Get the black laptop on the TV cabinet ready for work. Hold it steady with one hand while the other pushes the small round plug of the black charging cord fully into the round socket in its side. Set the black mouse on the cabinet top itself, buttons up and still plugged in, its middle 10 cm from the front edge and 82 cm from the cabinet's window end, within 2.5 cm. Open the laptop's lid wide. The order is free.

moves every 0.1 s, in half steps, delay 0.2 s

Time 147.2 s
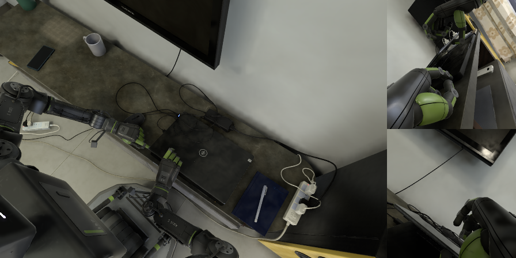C567 R482734321526566570521425563026t519519606i517574608m506544574r490540566l479539559e523690232 L446757343548586484418551526000t533422595i529391621m505460564r490462558l478463555e354673354

hold
Li501507503
hold
Rt502504496 Li501506503
hold
Li501505502
Li501504501
hold
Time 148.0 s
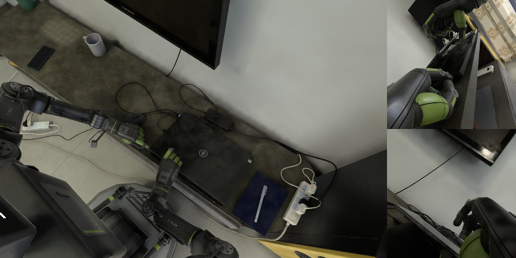C567 R482734321526566570521425563026t519519606i517574608m506544574r490540566l479539559e523690232 L446757343548586484418551526000t533422595i528391622m505460564r490462558l478463555e354673354

Li502504501
Li502505501
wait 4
R495480507
hold
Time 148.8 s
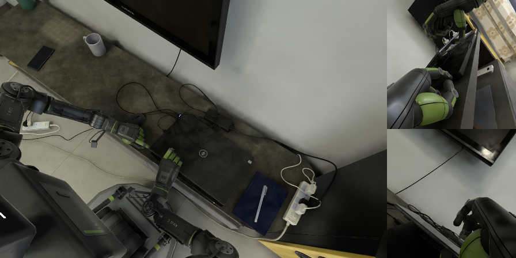C567 R482734321526566570521425563025t519519606i517574608m506544574r490540566l479539559e523690232 L446757343548586485418551526000t533422595i528390621m505460564r490462558l478463555e354673354

hold
Li503506502
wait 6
Li503506503
hold
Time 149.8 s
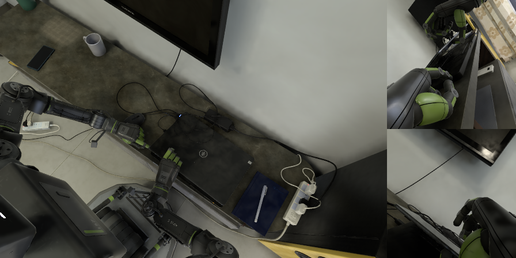C567 R482734321526566570521425563025t519519606i517574608m506544574r490540566l479539559e523690232 L446757343548586485418551525000t533422595i528390621m505460564r490462558l478463555e354673354

hold
Li503505502
hold
Rt503504497
Li503506502
Li504505501
hold
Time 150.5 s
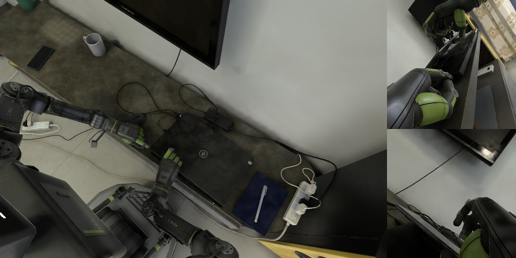C567 R482734321526566570521425563025t519519606i517574608m506544574r490540566l479539559e523690232 L446757343548586485418551525000t533422595i529390622m505460564r490462558l478463555e354673354

Rt503505496 Li504506501
Li504505501
Li503506501
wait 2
Rt502504497 Li503507502
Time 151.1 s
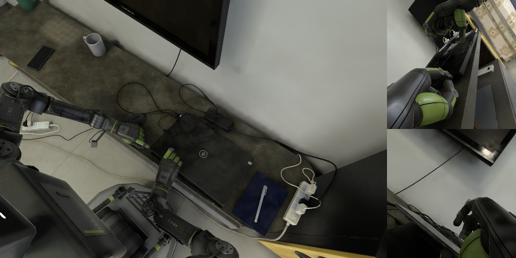C567 R482734321526566570521425563025t519519606i517574608m506544574r490540566l479539559e523690232 L446757343548586485418551525000t533422595i529390621m505460564r490462558l478463555e354673354

hold
Li503508502
hold
Li503507503
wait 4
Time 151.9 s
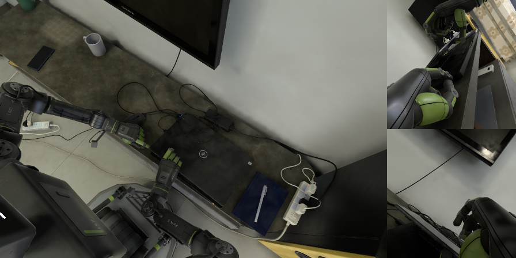C567 R482734321526566570521425563025t519519606i517574608m506544574r490540566l479539559e523690232 L446756343548586485418551525000t533422595i529390622m505460564r490462558l478463555e354673354

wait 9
Li503506501
hold
hold
Li503507502
hold
Rt503504498 Li503508503
hold
hold
Li503506502
hold
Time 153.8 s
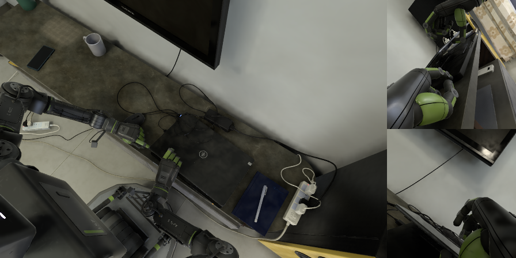C567 R482734321526566570521425563026t519518607i517574608m506544574r490540566l479539559e523690232 L446757343548586485418551525000t533422595i529391622m505460564r490462558l478463555e354673354

Rt502505497 Li504505502
hold
hold
hold
Rt503506497 Li504505501
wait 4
Rt503507496
hold
hold
R497488506
R497496504 L500506491
R497502504e497500508 L498502492
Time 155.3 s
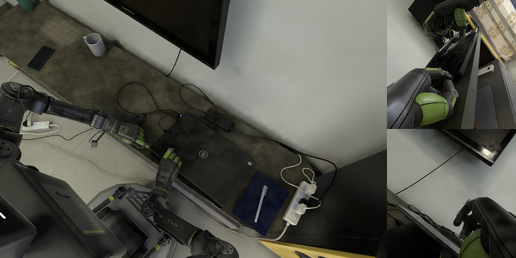C567 R482734321526566570521425563025t519519607i517574608m506544574r490540566l479539559e523690232 L446757343548586485417551525000t533422595i529390621m505460564r490462558l478463555e354673354

R497508504t502504498 L496500493
R497508504t502502499 L497494495504504507500
R496508502 L501486497505506509500i502503501
R497506499t500499501 L502486499
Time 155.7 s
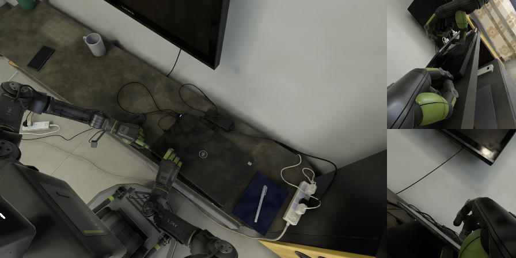C567 R482736322525566571521425562021t520523604i517574608m506544574r490540566l479539559e522691233 L445756343547587485417549526000t533422595i531392622m505460564r490462558l478463555e353672354

Rt497496502 Li498498500
Rt496496503 Li497496499
R502500499t496497502
Rt498498501 L502498499i498498499
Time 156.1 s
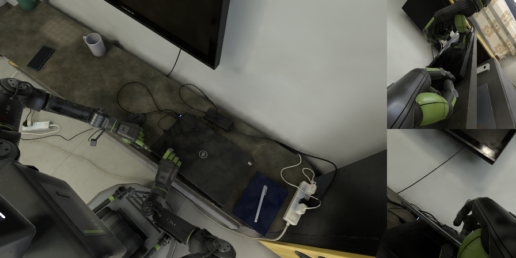C567 R481737322525566571522425562022t520522605i517574608m506544574r490540566l479539559e521691233 L445755342544589485416546528000t533422595i532393622m505460564r490462558l478463555e354670356

Rt499499500 L506496499501502502500
R498498501 L513492500503506505500
R497498504500504500500 L520492499503508505500
R496498505500506500500 L520494499501508506500
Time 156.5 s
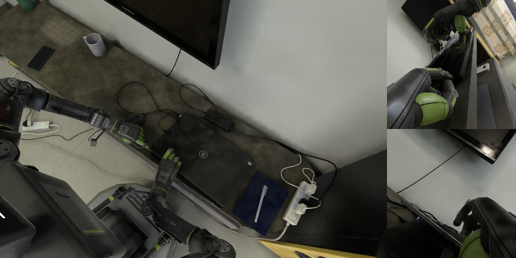C567 R481737322525566571522425562025t517519606i517574608m506544574r490540566l479539559e521691233 L446754342543589485416545530000t533422595i529390621m505460564r490462558l478463555e355669357

R493498508500506500500 L512502498
R493496508500506500500 L506508499501502502500
R493496508500506500500 L502512499
R494496506500504500500 L500512500
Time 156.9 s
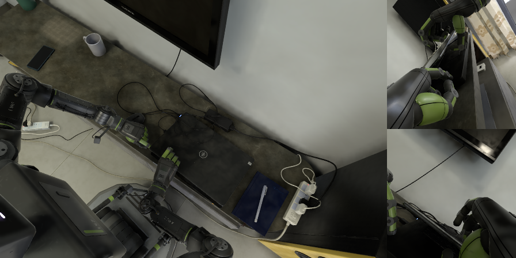C567 R480737324528566569525425562025t517520606i517574608m506544574r490540566l479539559e518693235 L449754342539591484416542534000t533422595i529390621m505460564r490462558l478463555e360668358

R497498504500504500500 L499514498
R499498503 L499514498i499503502
R499498503 L500514500
Li499506502
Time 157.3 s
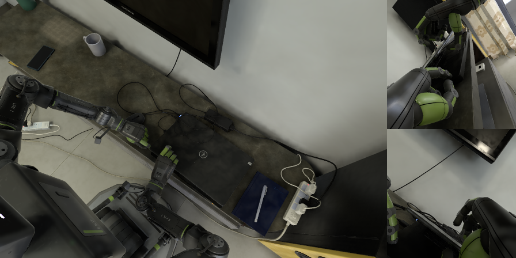C567 R479736325530566568527425561025t517520606i517574608m506544574r490540566l479539559e517695236 L449756343540590484417543534000t533422595i529386619m505460564r490462558l478463555e360670358

L501510497i499509503
Li499510504
Li499508503
R502496499 L499512498i499508503
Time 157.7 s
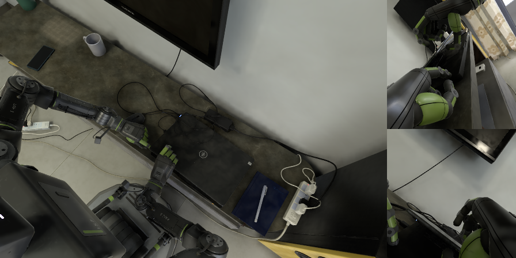C567 R479736325530566568527425561025t517520606i517574608m506544574r490540566l479539559e516695237 L449756343541590483417544534000t533422595i529385619m505460564r490462558l478463555e360670358

R503494501 L497514499i499510504
R503490501 L496516500i499512505
R501484502500502500500 L496516500i499514506
R504480503e506492506 L496516500i498516506
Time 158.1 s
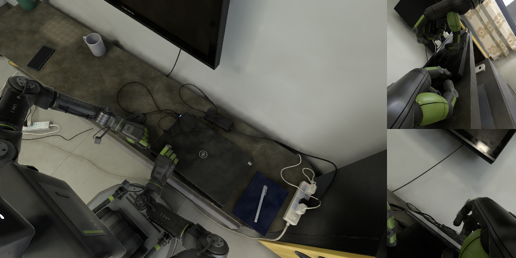C567 R479735325530566568527425561025t517520606i517574608m506544574r490540566l479539559e517694237 L449757343541589483417545534000t533422595i529383618m505460564r490462558l478463555e360671358

R505476504e506490508 L496518500
R506468506503502501500e508490507 L495518498i499515506
R507458510503504501500t499504497 Li498518507
R509448513t498507496 Li498520507
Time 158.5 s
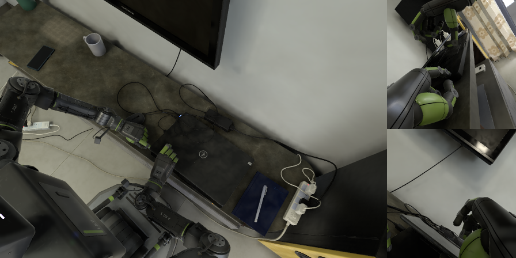C567 R480733325531567568527425561030t518514610i517574608m506544574r490540566l479539559e518693237 L448757343542589482418546534000t533422595i529382618m505460564r490462558l478463555e360671357

R510442515501502502500t498508495 L494516497i499521508
R513442516501504502500t499509494 Li500519507
R514442518t499510493 L493516495i500521507
R515442519502504499500t499510493e516476517 Li500522507
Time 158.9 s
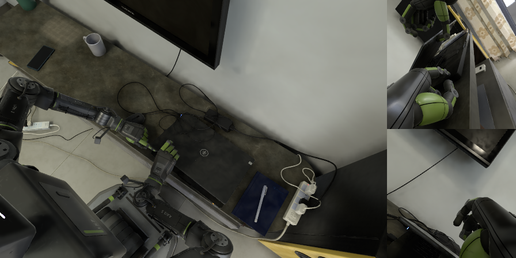C567 R481725328533567567529425560030t518514609i517574608m506544574r490540566l479539559e520691238 L449757343542589483417546533000t533422595i528382618m505460564r490462558l478463555e359671357

R516442521t499509493 Li501523507
R517444523501504502500t499508493 L491518496i501524507
R518444522501504502500 L490518494i501525507
R519446524503504501500 Li502526507
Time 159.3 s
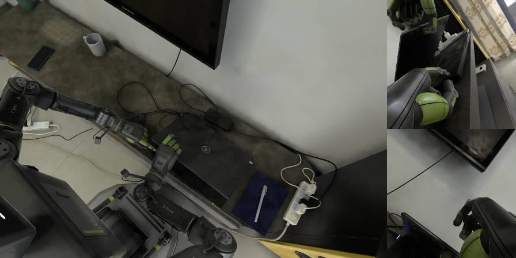C567 R484717331534567566530425560025t518520606i517574608m506544574r490540566l479539559e522688241 L449757343542589483417546533000t533422595i527384619m505460564r490462558l478463555e359671357

R519448524503504501500t498505494 Li502526507
R517452523t498504495e511476517 L488520495i502527507
R516456521t497504495 Li502527507
R513464516501502502500t498503495 Li502528507
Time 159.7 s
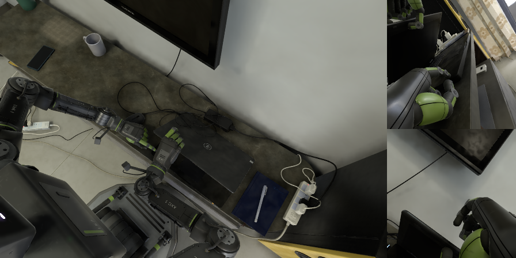C567 R487710335535566566531425559023t519521606i517574608m506544574r490540566l479539559e523684243 L449756343542589483417546532000t533422595i527385619m505460564r490462558l478463555e359671357

Li502529507
R506478506502502499500
Rt498502496 Li502530507
Li502531507
